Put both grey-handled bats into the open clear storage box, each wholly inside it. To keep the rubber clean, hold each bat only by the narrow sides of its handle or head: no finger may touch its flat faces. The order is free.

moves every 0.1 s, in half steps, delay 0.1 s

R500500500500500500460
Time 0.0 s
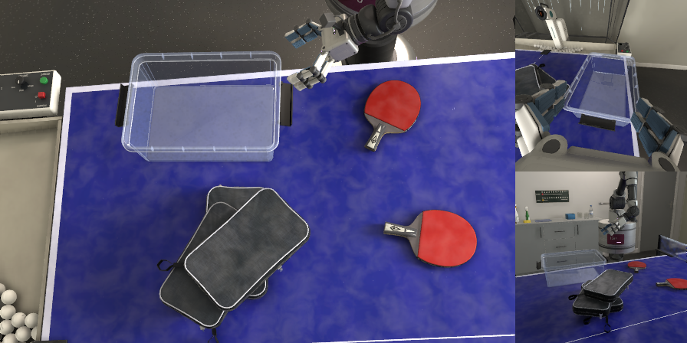C568 R492786431414550488497519598120e549676465

R505504499500498500460
R514512496501494498460
R528526491502484497460
R543540486504476493460
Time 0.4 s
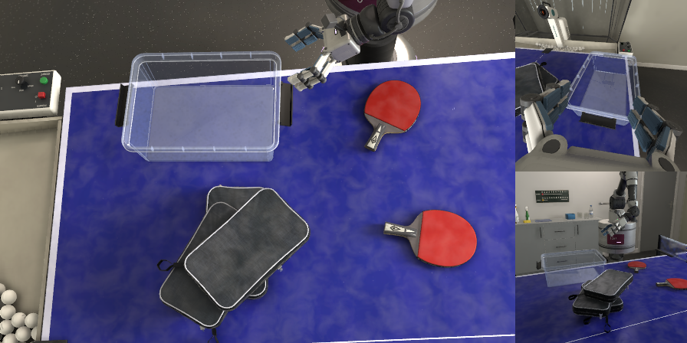C568 R493788430415551486495518598107e549677464

R560552482505468491460
R568562480507464492460
R571564479507462492468
R571566479510460492500
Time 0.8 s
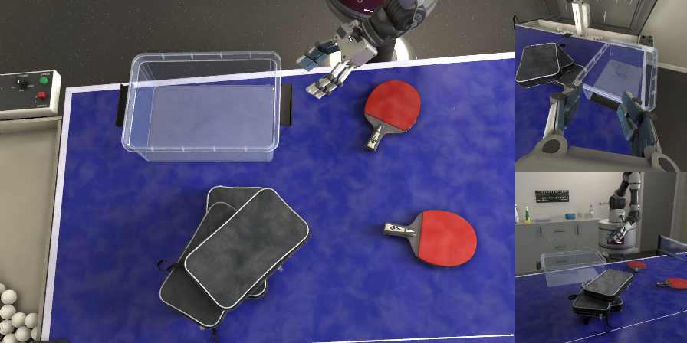C568 R505799427422555470474515595070e554681460

R572564480510460492500
R573564478511460493500
R573564478512460495500
R571562479511462497500
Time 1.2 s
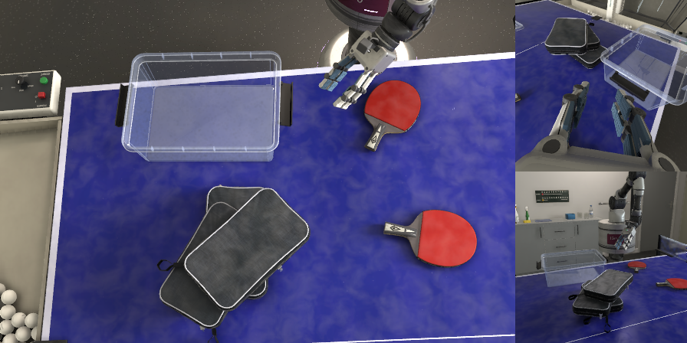C568 R520812422436561454449511585052e560689453

R572564480511460497500
R572562477511460497500
R568560480510462499500
R565556480512464500500
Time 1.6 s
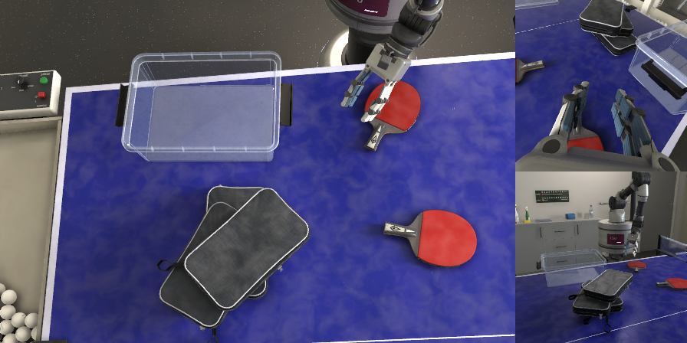C568 R534824418450566443428505569052e567699448

R556548484509468501500
R545538487506474501500
R530528492504482500500
R516516496504490500500
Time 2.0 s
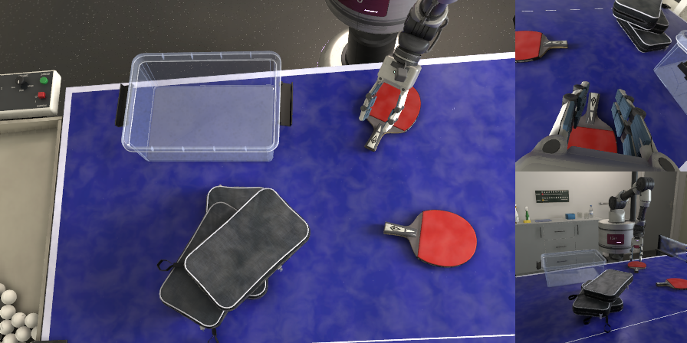C568 R545834415462569438415501553052e572707444

R506508497
R503502499500498500500
hold
hold
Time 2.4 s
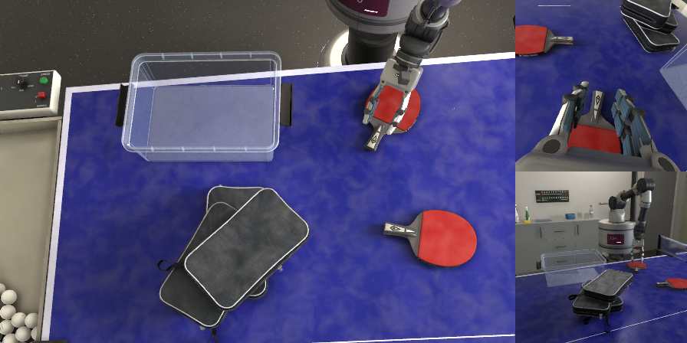C568 R547835415464569438414500550052e573709444

hold
R498514499
R499528497
R499550497
R500560500
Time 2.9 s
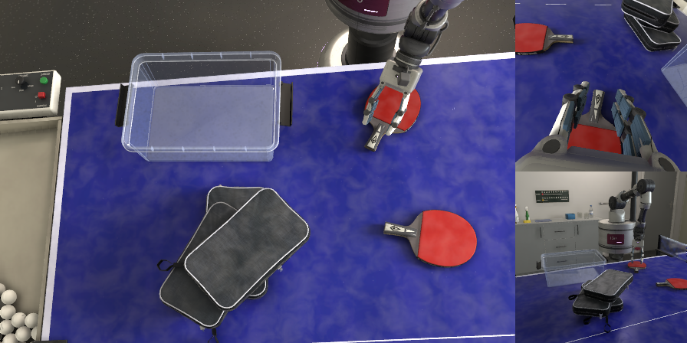C568 R547838415464569438414500550052e573712443

R499552502
R502534501500498500460
R500518500500500500460
R500510500501500498460
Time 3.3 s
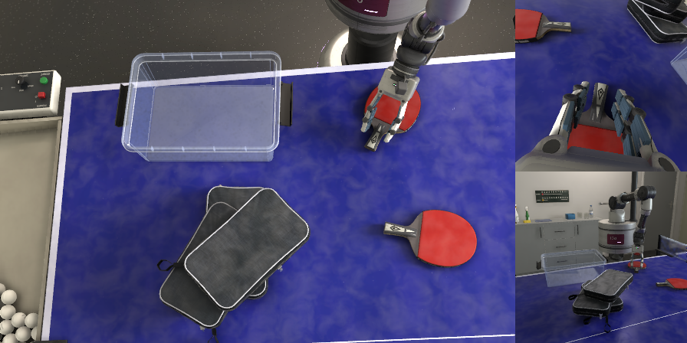C568 R546848414464569438413500550052e573722440

R500504500501500498460
R500500500500500500461
R500500500
hold
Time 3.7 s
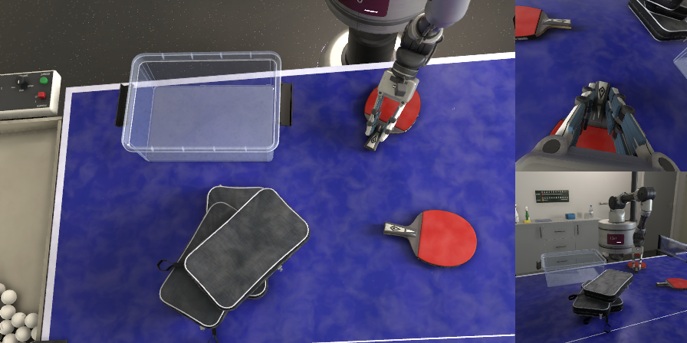C568 R546849414464570438414500550026e573724439

hold
hold
hold
R502494501
R502484501
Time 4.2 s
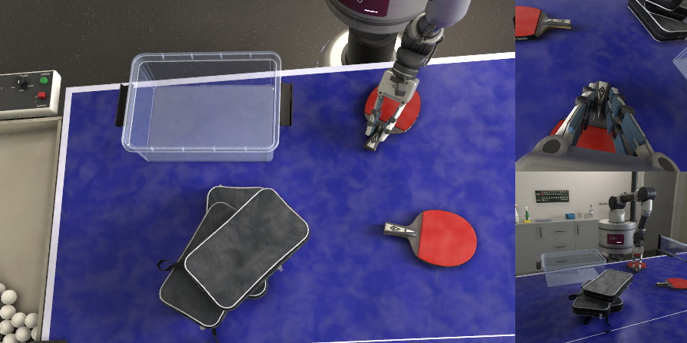C568 R547849414464569438414500550025e573724439

R500468500
R495456501
R490446501
R485444502
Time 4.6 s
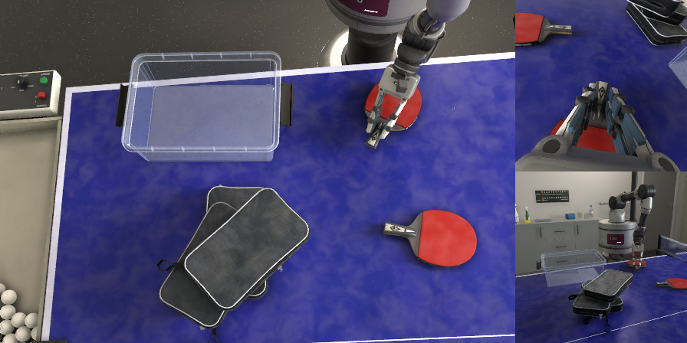C568 R546843415464569438414500550025e573718441

R487454502
R490470501
R496486500
hold
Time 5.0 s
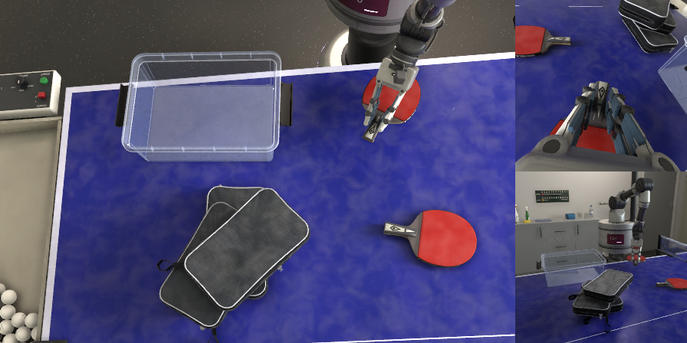C568 R544834415464569438413500550025e570709443

hold
hold
R495496501
R486490501501502498500
R470480503501504498500
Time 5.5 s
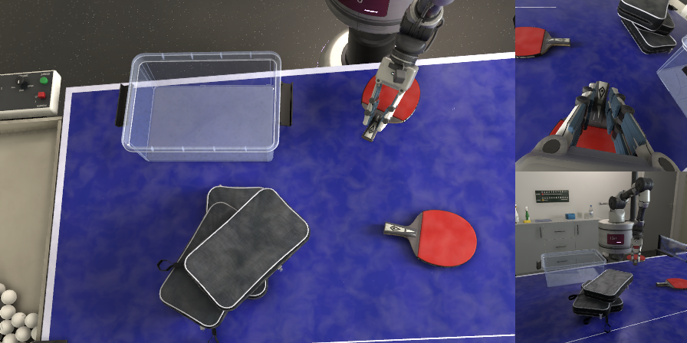C568 R543834415464569438414500550025e569708443

R455472506501508498500
R437462509503510499500
R421456511502514501500
R410450511500516500500
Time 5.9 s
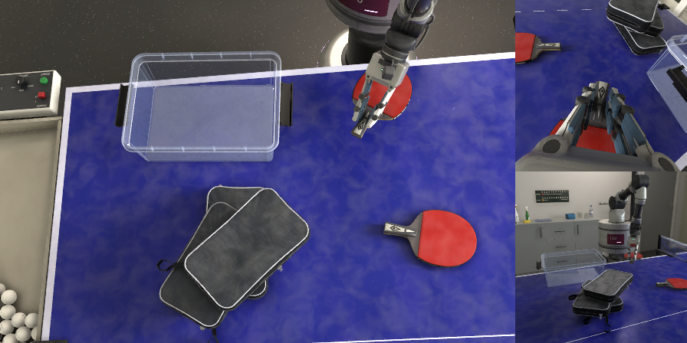C568 R535828416461570440416500554025e561702445

R403448515500516500500
R399446514501518498500
R396446515501518498500
R395448512502518501500
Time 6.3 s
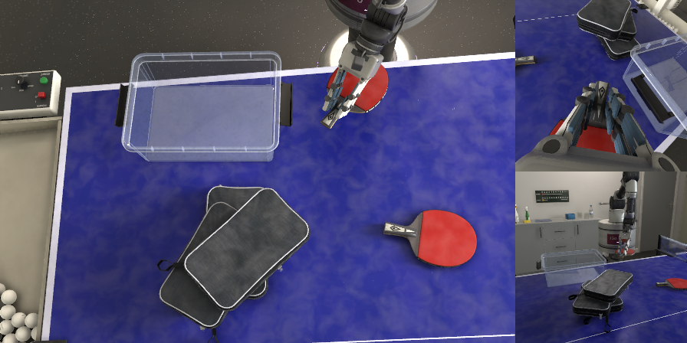C568 R516818419455570445422500563025e544691452

R392452513502518501500
R395456512500518500500
R393460511499518502500
R389462511499518502500
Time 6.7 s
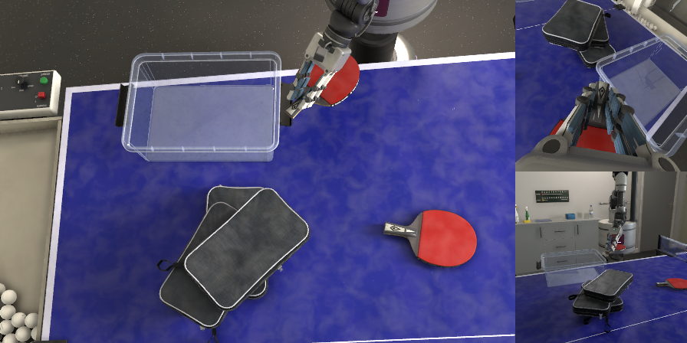C568 R494809421449571451431500572025e531682463

R387466510500518500500
R388472508500516500500
R388476508499516502500
R387480507499518502500
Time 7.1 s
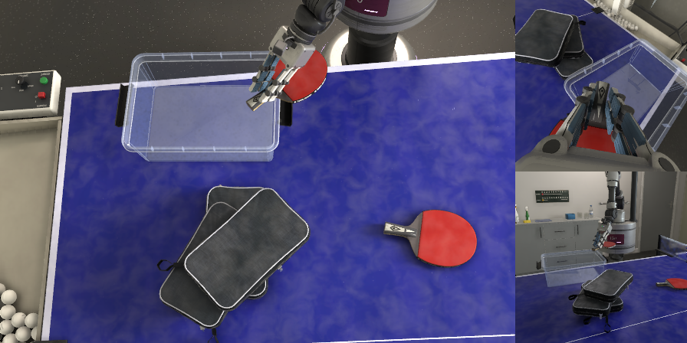C568 R472802423444570457440500580025e521678472

R387486507499518502500
R391500507501518503500
R394518507501518503500
R408540506500518500500
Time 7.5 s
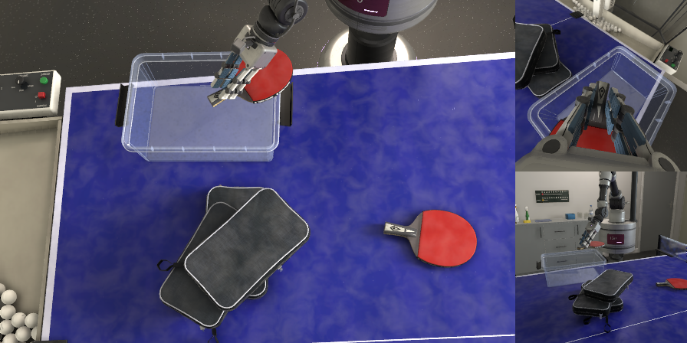C568 R449799425438570464450500586025e512681475

R426562507500516500500
R448586509500514500500
R466602506500512500500
R484612504500510500500
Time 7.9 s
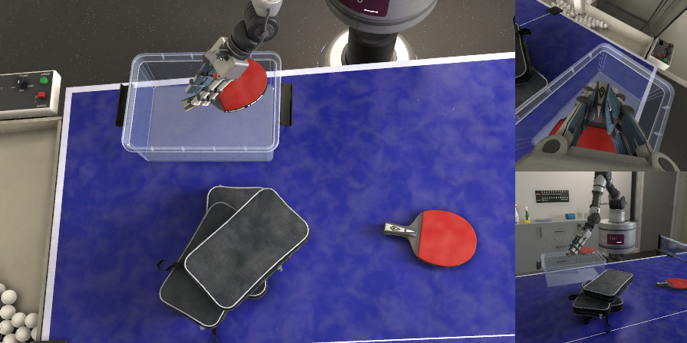C568 R432811426434569471460500592025e501693471

R495614504500508500500
R502608504501506498500
R505598503501504498500
R506582501
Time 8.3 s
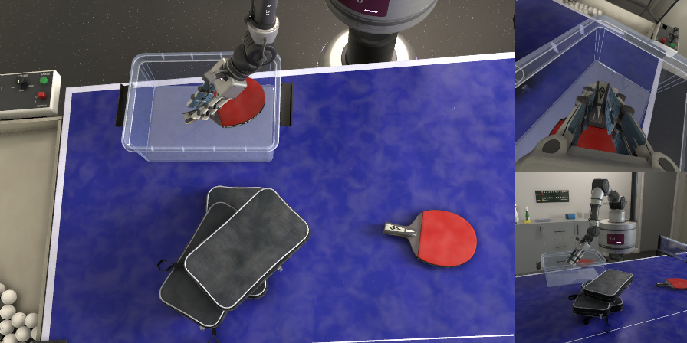C568 R430833427432569475466500594025e495712465

R506564501
R503540499
R503526499
R503514499
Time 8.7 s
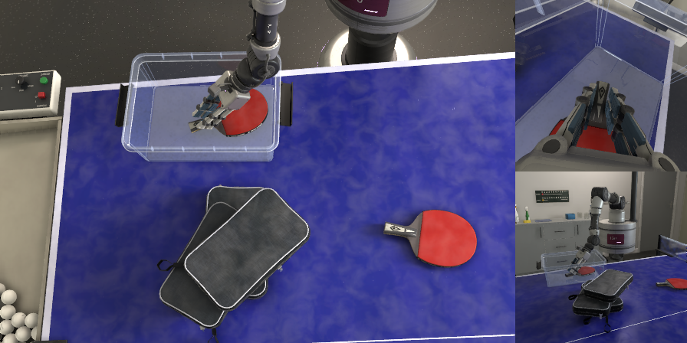C568 R430846427432569476466500594025e493724462

R503508499498500499517
R500502500
hold
hold
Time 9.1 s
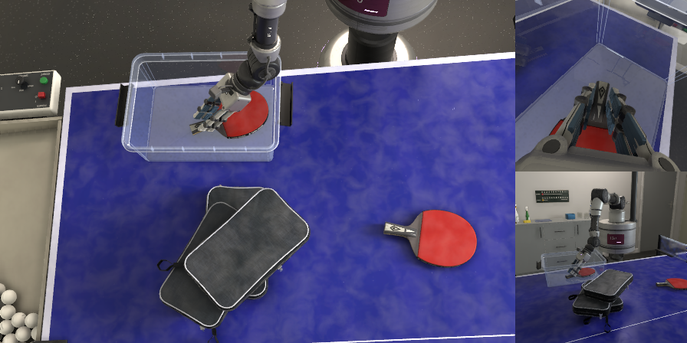C568 R430848427432569475466500594031e492726462

hold
hold
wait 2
R500486500500500500510
R501468498
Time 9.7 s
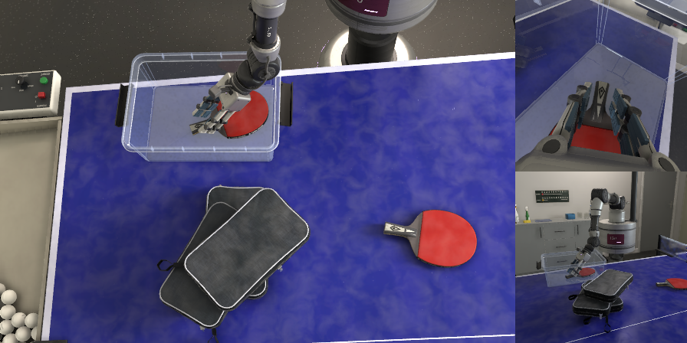C568 R430848427432570475466500594043e492726462

R502438497503498499500
R507416492504494498500
R517396480506486494500
R529396466508478491500
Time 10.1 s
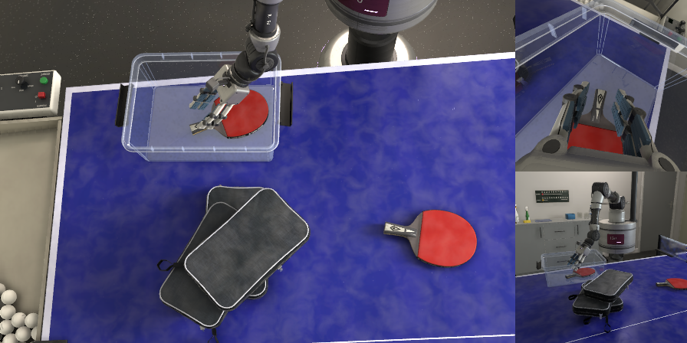C568 R431835426434571475464499593053e494715463

R540400449511470490500
R549408441511464490500
R554418432511460490500
R560434431508460491500
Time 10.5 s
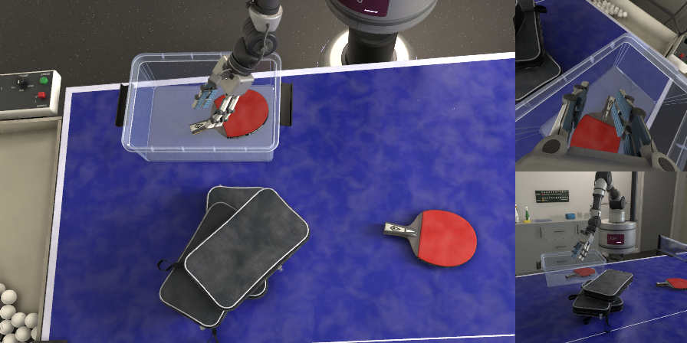C568 R440815416445577467444496583053e502697468

R562446423508458491500
R564458424507458492500
R565466422507458492500
R565474422504460493500
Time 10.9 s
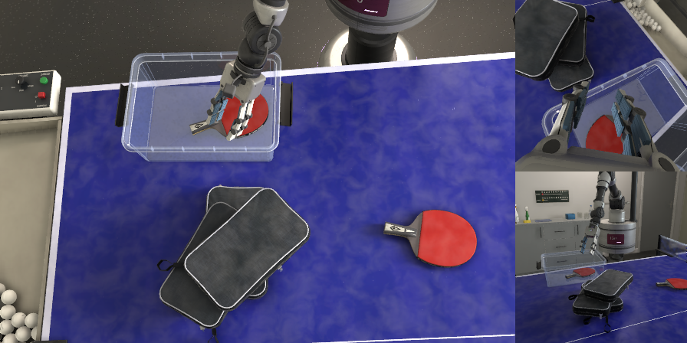C568 R452805402460581458423496564053e509689469

R566476416503458495500
R568480417501458494500
R569482420501458494500
R567482421500458496500
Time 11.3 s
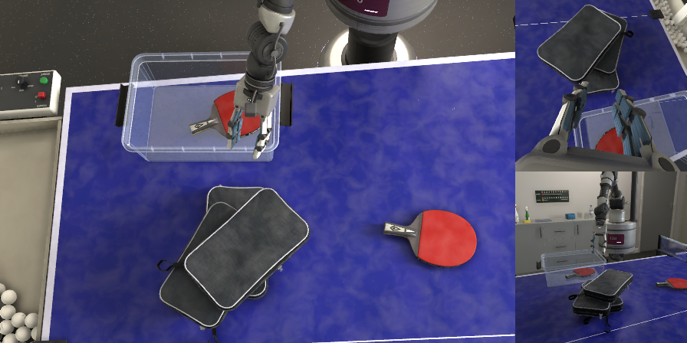C568 R466801386477584451408498539053e513688466

R569486427500458496500
R573488432499456495500
R574492437499456495500
R573492443498458496500
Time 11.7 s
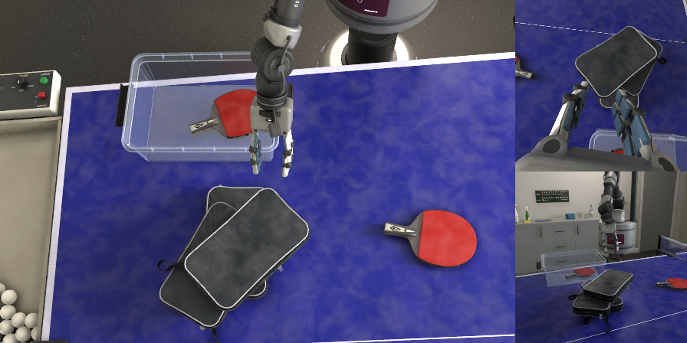C568 R480798372495585447401501510053e516692462

R574496449498460496500
R577498453498458496500
R578502458499458495500
R581502462497458494500
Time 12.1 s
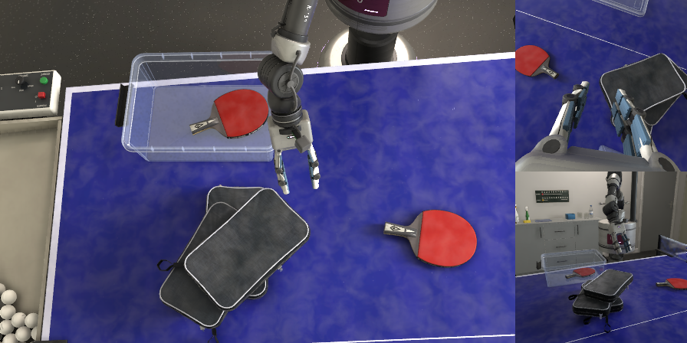C568 R495797362512584447402503481053e518696457

R580504466497458494500
R583504470496458495500
R585508474496458495500
R586510477494460494500
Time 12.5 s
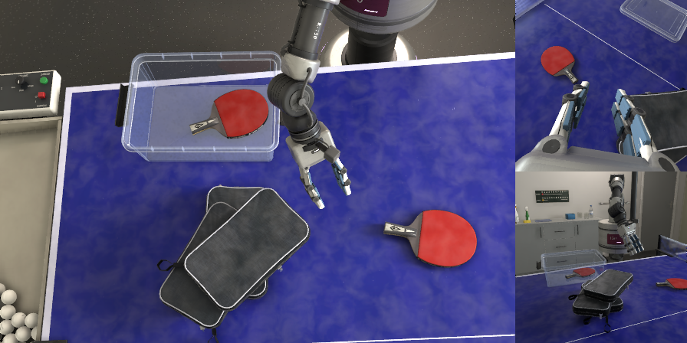C568 R512798355530583452412506454053e521703451

R586512481494458494500
R585512483492458493500
R585514485492458493500
R583512486492460493500
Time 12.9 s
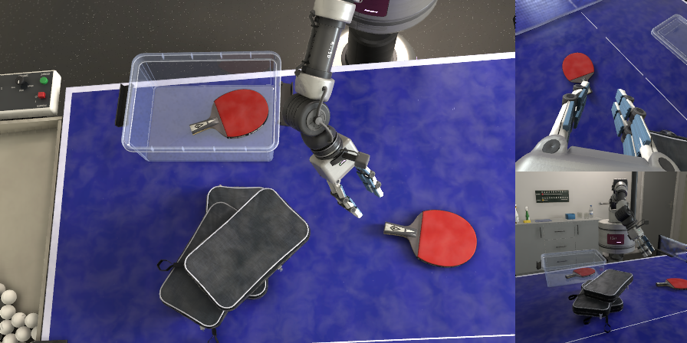C568 R529800351546579460429506430053e524711446

R583512486490460494500
R580512487488462493500
R579514489487462495500
R572514489487464495500
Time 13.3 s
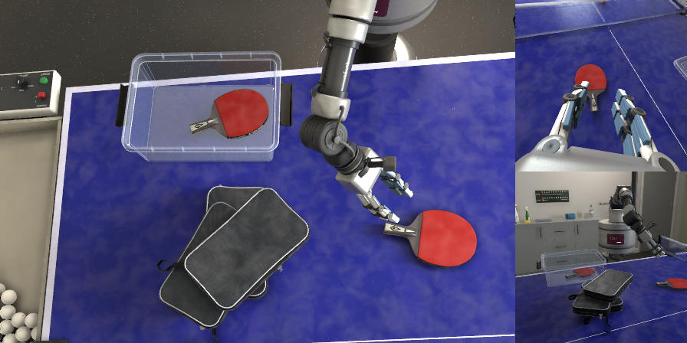C568 R546802349559575470451503413053e529721441

R562512490486468496500
R549512492489474496500
R532508493490484497500
R520508498494490499500
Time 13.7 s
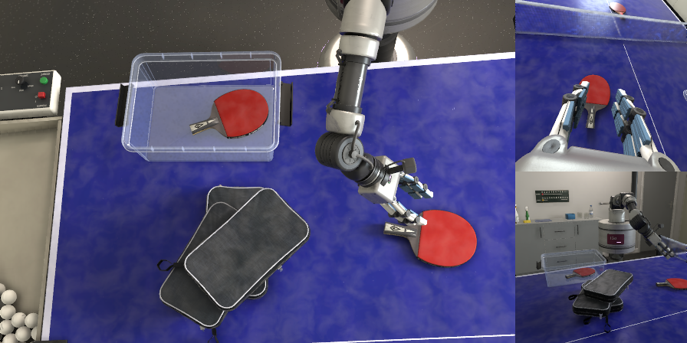C568 R557805347567571477471496404053e533733438

R508504498
R503502499498498499500
hold
hold
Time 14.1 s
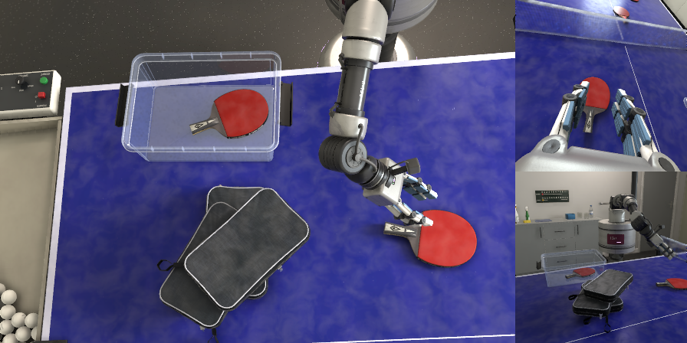C568 R559806346568570477474494404053e534736437

hold
R500504500
R500514500e500514500
R500528500e501530498
R500544500e500546500
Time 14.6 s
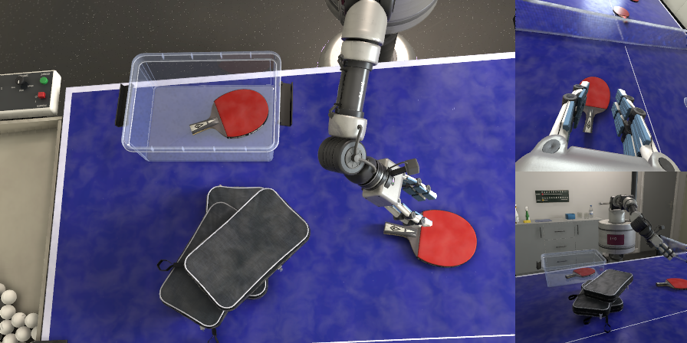C568 R559807346568570477474494404053e533737437

R500554500e500554500
R500560500e500558500
R500556500e500554500
R500550500e500550500
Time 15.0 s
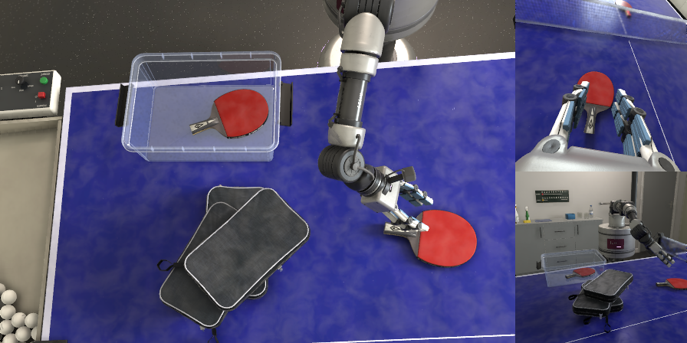C568 R559819346568570477474494404053e533748437

R500546500e500548500
R500546500e500548500
R500546500e500548500
R500544500e500546500
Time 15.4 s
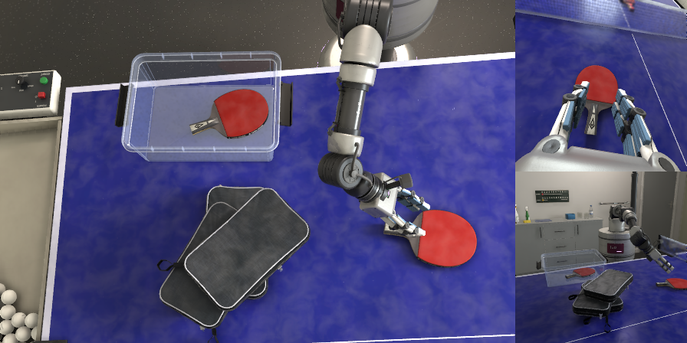C568 R559829346568570477474494404053e533758437

R500536500e500540500
R500524500
hold
hold
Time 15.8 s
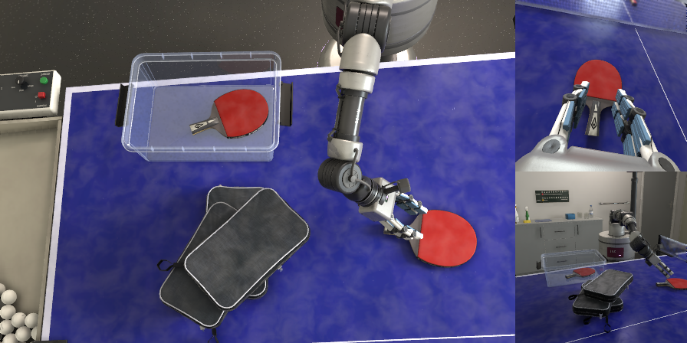C568 R559835346568570477474494404053e533766437

hold
hold
hold
R500512500
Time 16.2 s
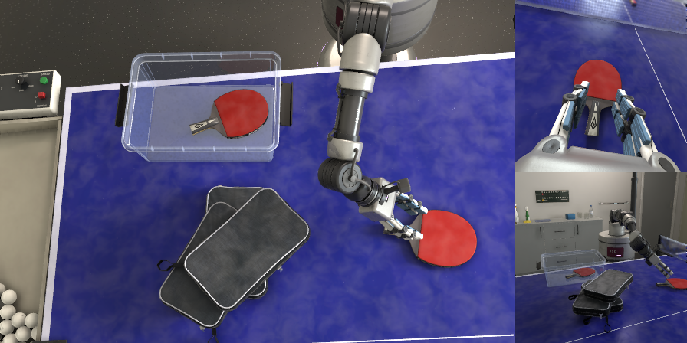C568 R559835346568570477474494404053e533765437

R501528498
R501552498
R501562498
R500558500
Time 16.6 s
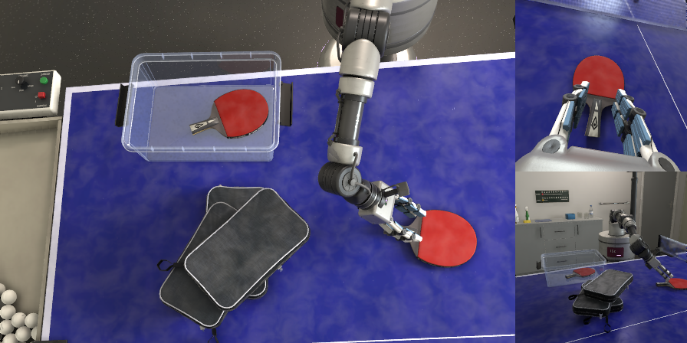C568 R559842346568570477474494404053e533771437

R498538499499502502460
R498520499499502502460
R500508500500500500460
R500504500500500500460
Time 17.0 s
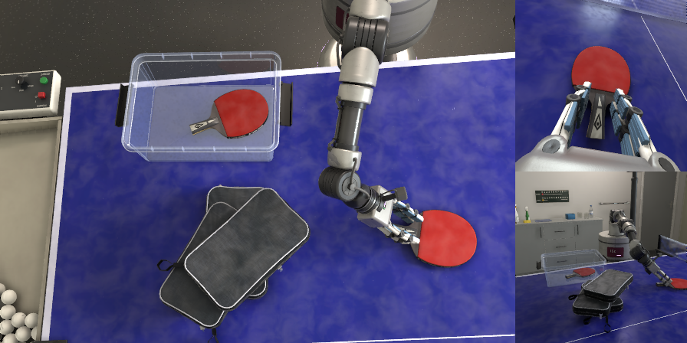C568 R559849346567570477473494404042e534778437

R500502500500500500463
hold
hold
hold
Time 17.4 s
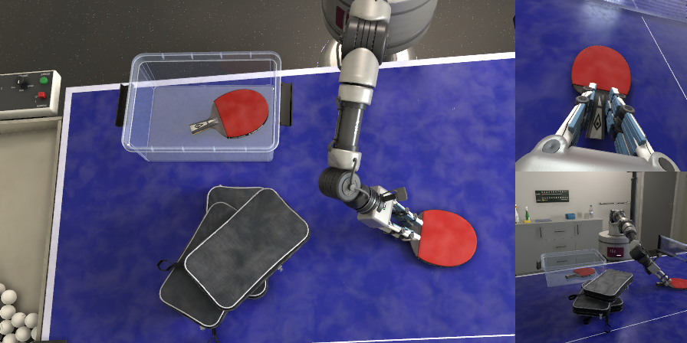C568 R559849346568570477473494404026e534780437

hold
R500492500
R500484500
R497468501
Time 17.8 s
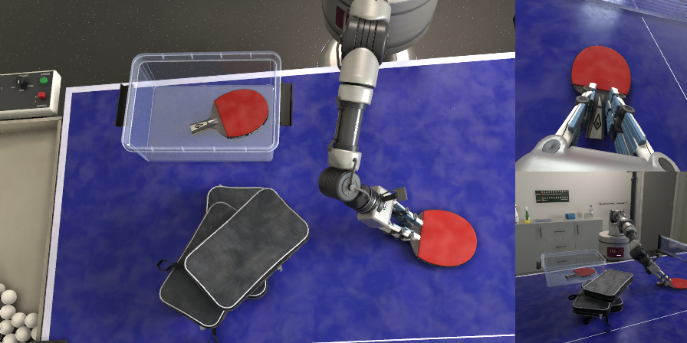C568 R559848346567570477473494404026e534779437

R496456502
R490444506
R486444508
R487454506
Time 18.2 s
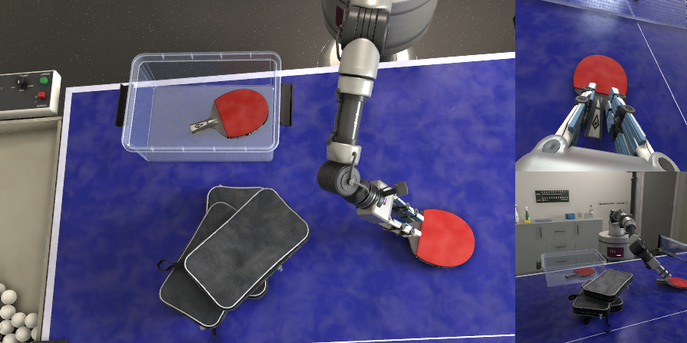C568 R558839347567570477473494404027e533769437

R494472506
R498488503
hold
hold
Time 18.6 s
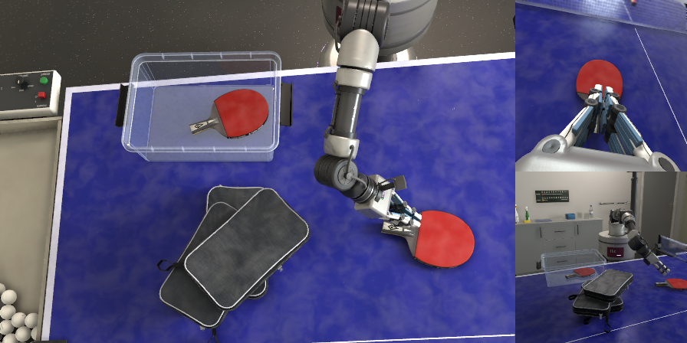C568 R557834348567570477473494404001e532762438

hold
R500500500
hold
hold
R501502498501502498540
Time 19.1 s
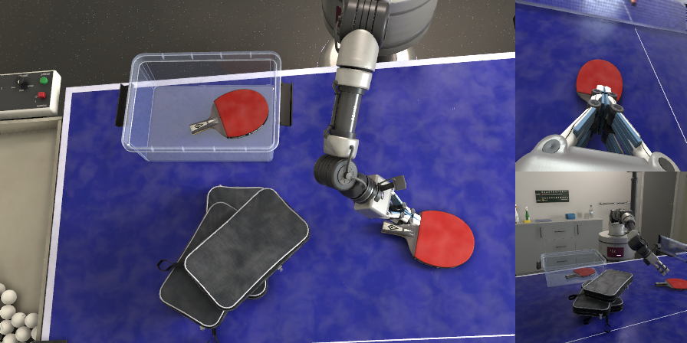C568 R557834348568570477473494404000e532762438

R501502498503504499540
R500504496505508499540
R500506496506510497540
R500506496506510497540
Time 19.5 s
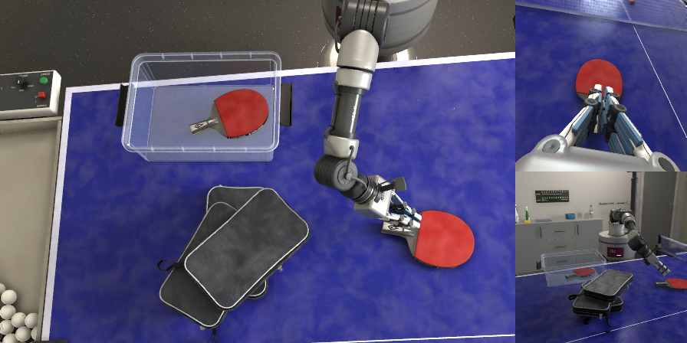C568 R557834347567570476471496405010e532763438

R500506496504508498536
hold
hold
hold
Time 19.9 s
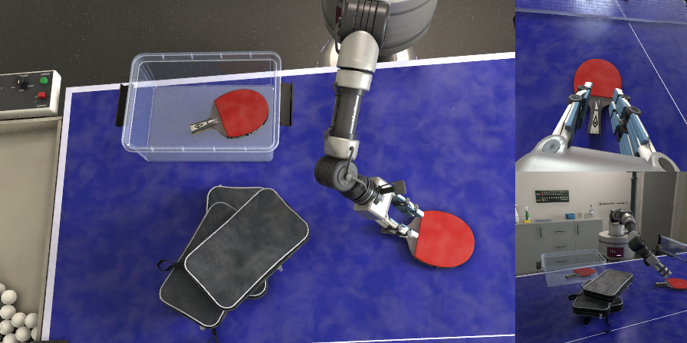C568 R557835347567570475465499406046e532763438

hold
R500512500
R501528498501498498500
R501550498
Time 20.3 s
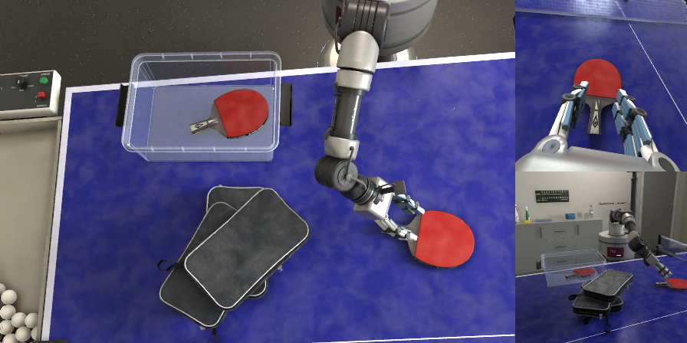C568 R557836346567570475465499406055e532764438

R500560500
R502554501
R500536500499500502460
R500520500499500502460
